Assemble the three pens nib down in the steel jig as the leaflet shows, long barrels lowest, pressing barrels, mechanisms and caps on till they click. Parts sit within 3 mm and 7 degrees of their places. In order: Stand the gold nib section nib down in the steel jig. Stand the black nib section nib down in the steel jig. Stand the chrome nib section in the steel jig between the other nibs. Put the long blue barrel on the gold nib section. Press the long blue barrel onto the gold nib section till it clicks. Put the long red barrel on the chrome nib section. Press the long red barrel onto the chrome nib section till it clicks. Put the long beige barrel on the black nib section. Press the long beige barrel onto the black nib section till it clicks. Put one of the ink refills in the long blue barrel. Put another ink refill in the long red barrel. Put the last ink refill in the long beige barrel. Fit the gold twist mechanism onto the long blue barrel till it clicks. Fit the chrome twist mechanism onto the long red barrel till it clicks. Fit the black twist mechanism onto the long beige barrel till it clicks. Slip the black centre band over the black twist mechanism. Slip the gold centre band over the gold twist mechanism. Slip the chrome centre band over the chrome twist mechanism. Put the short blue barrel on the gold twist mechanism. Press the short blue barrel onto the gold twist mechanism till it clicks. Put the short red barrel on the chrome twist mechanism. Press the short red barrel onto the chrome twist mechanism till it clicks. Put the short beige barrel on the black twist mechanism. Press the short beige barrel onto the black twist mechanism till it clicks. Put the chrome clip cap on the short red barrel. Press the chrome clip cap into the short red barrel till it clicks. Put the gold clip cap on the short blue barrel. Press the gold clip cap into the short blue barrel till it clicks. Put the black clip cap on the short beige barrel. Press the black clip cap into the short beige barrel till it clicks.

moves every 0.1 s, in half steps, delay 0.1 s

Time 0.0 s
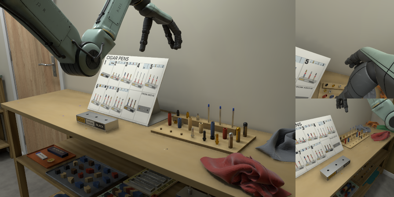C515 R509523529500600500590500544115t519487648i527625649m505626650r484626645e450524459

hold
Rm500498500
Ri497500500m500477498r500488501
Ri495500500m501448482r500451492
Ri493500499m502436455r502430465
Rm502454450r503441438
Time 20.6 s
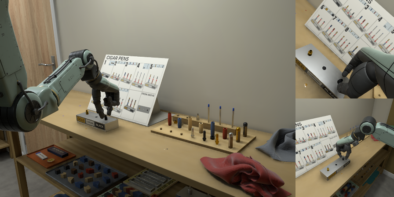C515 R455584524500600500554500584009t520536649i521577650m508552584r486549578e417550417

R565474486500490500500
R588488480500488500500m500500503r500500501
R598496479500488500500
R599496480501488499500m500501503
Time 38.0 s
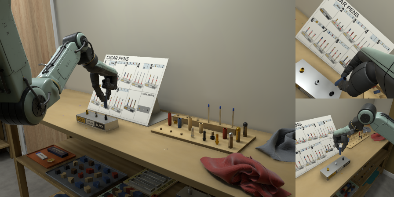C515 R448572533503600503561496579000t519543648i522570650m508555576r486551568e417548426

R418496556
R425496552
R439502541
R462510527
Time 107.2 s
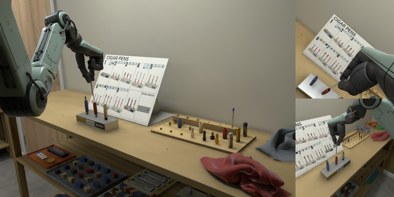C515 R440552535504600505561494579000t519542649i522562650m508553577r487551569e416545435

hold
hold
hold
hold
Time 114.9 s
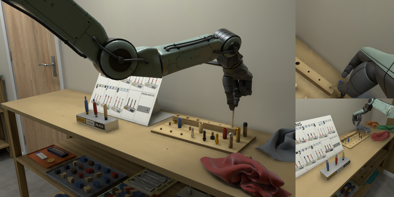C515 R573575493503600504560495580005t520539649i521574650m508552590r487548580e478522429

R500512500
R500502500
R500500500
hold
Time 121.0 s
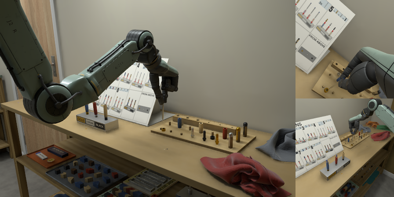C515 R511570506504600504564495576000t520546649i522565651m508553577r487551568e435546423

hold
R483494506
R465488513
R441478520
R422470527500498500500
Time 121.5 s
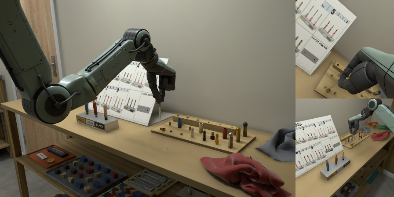C515 R506568507504600504564495576000t520546649i522565651m508553577r487551568e432547423

R409466531
R407466531499498501500
R405466532500496503500
R405466532
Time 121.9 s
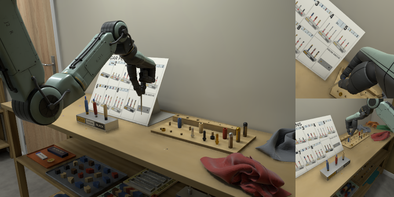C515 R483560515504600504563495578000t520546649i522565651m508553577r487551568e426548424

R405466532
R407466534499498501500
R412468531499496501500
R421472528
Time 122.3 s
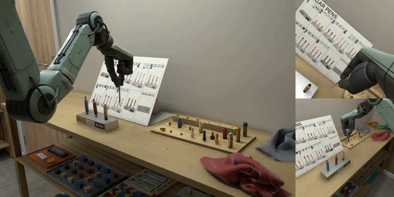C515 R465553521504600504562495578000t520546649i522565651m508553577r487551568e422547428

R441488520
R465502513501498501500
R486506506
R497502500
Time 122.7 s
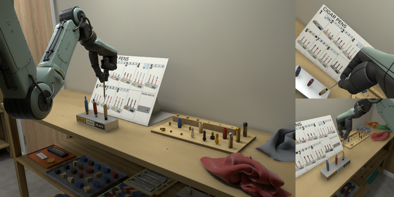C515 R453551525503600504561495579000t520546649i522565651m508553577r487551568e419547429

hold
hold
R500508500500500497500
R500514500503500494500
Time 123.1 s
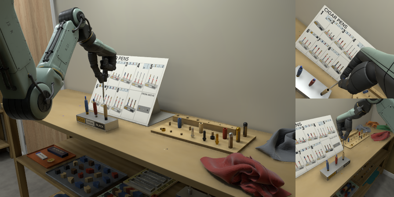C515 R454552525503600504561495579000t520546649i522565651m508553577r487551568e419547429

R499516499503500494500
R500516497
R500520500
R500526500
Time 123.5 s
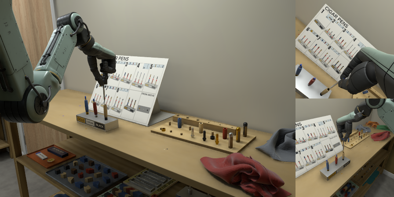C515 R454555525506600506561492579000t520546649i522565651m508553577r487551568e418548425

R500532500
R500532500
R500526500
R499520499
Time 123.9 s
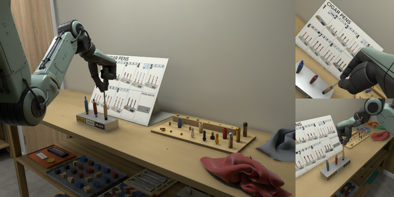C515 R454562525506600505561492579000t520546649i522565651m508553577r487551568e417549422

R499518499
R500516500
R500516500
R500520500t502508498
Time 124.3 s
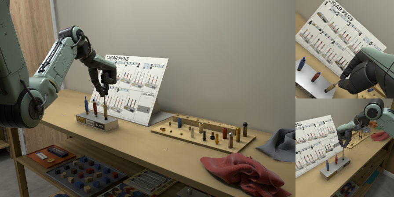C515 R453566525506600505561492579000t520546649i522565651m508553577r487551568e417549420

R500524500
R500528500
R499528499
R499524499
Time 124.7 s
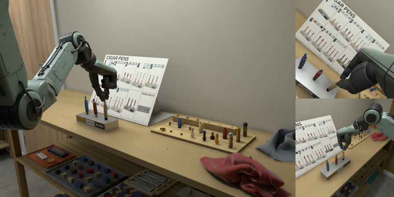C515 R453572525506600505561492579000t520545649i522565651m508553577r487551568e416550418

R500514500
hold
hold
hold
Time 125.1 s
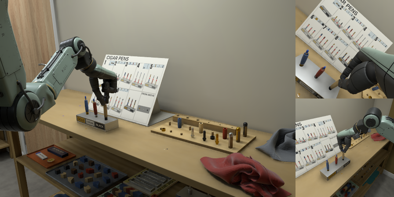C515 R453574525506600505561492579000t520545649i522565651m508553577r487551568e416550417

Rt501504499i500495499
Rt500499500i500499500
Ri500501500
hold
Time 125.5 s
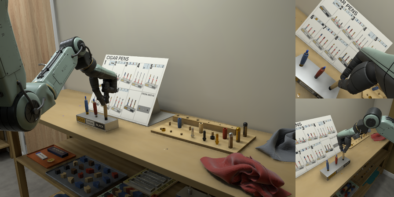C515 R453574525506600506561492579000t520543649i522565651m508553577r487551568e416550417

Rt501500500i500502500
Rt501500499i500505500
Rt501497499i499510500m500500501r500500501
Rt500493499i498516499m500499506r500498505
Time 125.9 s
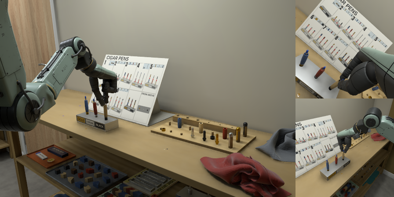C515 R453574525506600506561492579000t520542649i522567652m508553577r487551568e416550417

Ri498516499m500500507r500497508
Rt499497500i499505499r500498508
Ri500498500m500501504r500499506
Rt500501500
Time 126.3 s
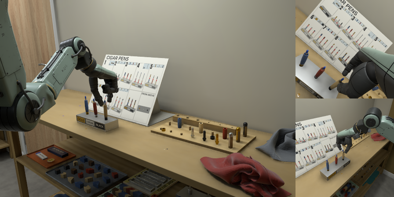C515 R453574525506600506561492579010t519536649i521577650m508553585r487548578e416550417

Rt500501500m500500503r500500502
Rm500500502
R500490500m500500502
R500472500m500500502
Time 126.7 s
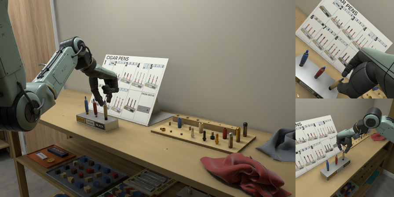C515 R453573525506600505561492579008t520537649i521576650m508553587r487548579e416550417

R511464494500498500500
R533466482500496500500m500499501
R559480469500494500500
R581500456499490501500
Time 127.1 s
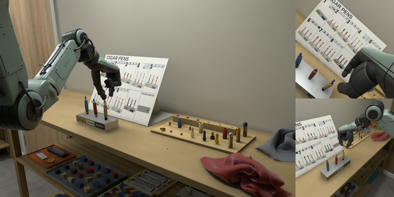C515 R460567521506600506558492581008t520537649i521576650m508553589r487548579e418550418

R592512451499488501500
R596514449500488500500
R595514448500488500500
R595514448500490500500
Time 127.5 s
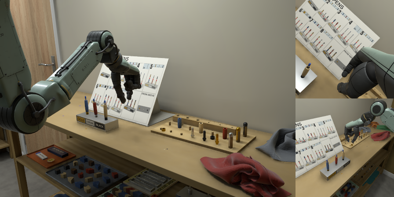C515 R481570510504600506550493586008t520537649i521576650m508552589r487548579e422550414

R595514451501490499500
R595514451501488499500
R595514448499490499500
R595514448499490499500
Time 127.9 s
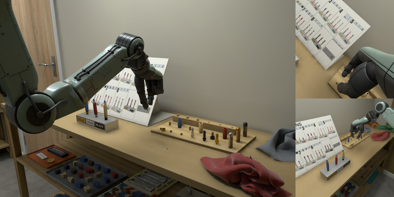C515 R505573497504600507542492591008t520537649i521576650m508552589r487548579e429549415

R595514451500488500500
R595514451500488500500
R593512449500490500500
R595512448499490499500
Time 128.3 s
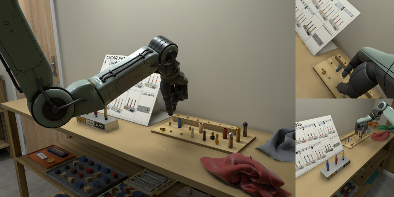C515 R523576488503600508534492594008t520537649i521576650m508552589r487548579e443545416

R595514448499490499500
R593514449500488500500
R591514452500488500500
R588514455499490499500
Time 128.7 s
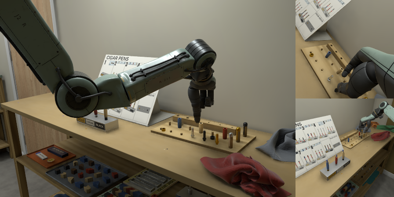C515 R544579476502600508525492596008t520537649i521576650m508552589r487548579e460538416

R569514462499494499500
R544518476501496499500
R520516489
R506506497499500499500
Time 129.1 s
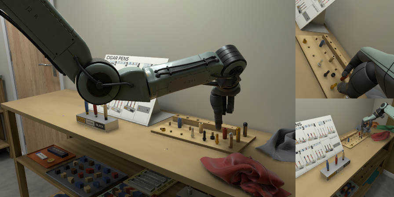C515 R555583470501600509521491597008t519537649i521576650m508552589r487548579e470532415

hold
R499500501
hold
hold
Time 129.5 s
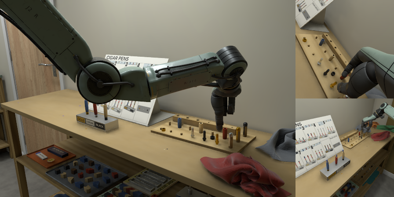C515 R555583470502600508521492597008t519537649i521576650m508552589r487548579e470532415

R497514500
R493530501501500499500
R493538501
R497538500
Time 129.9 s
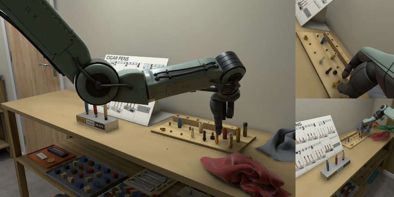C515 R554589471502600509521491597008t519537649i521576650m508552589r487548579e468533415

R500536500
R500530500
R500516500
R500504500
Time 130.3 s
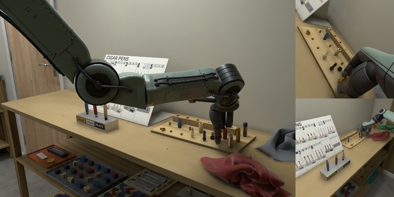C515 R554595471502600509521491597008t519537649i521576650m508552589r487548579e469533415

hold
R499500499
Rt500502500i500498500
Rt500505500i500495500
hold
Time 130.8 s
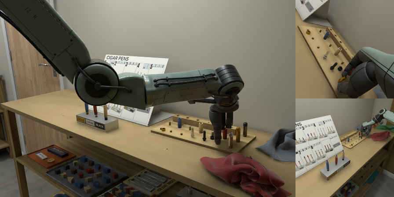C515 R554595471502600509521491597005t520539649i521574650m508552589r487548579e468533415

R499500501t500505500i501495500
Rt500504500i501495500
Rt500504500i501495500
Rt500504500i500495500
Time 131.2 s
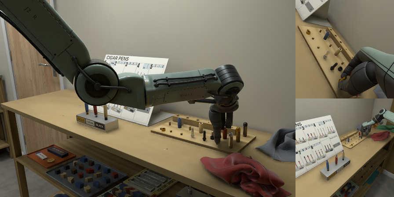C515 R554595471502600509521491597000t520544649i522568651m508552589r487548579e468533415

Rt500503499i500497499
Rt501507497i501493497m500500498r500500498
Rt501511496i502489495m500500496r500500496
R500498500
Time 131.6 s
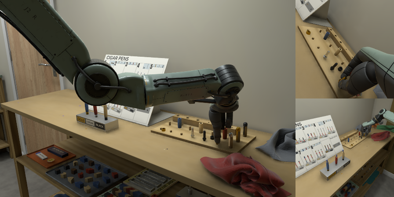C515 R554595471502600509521491597000t520545648i522567650m508552586r487548577e468533415

R500484500m500500496r500500496
R497466500t501511497m500500496r500500497
R490454504m500500496r500500497
R479452513m500500496r500501497
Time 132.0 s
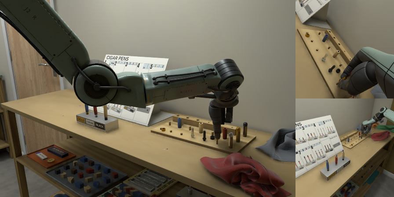C515 R553587471503600509521491597000t519545648i522567650m508553581r487548573e467534415

R459458527
R439466538m500500496r500501497
R421476548499502501500
R411480555m500501497r500501497
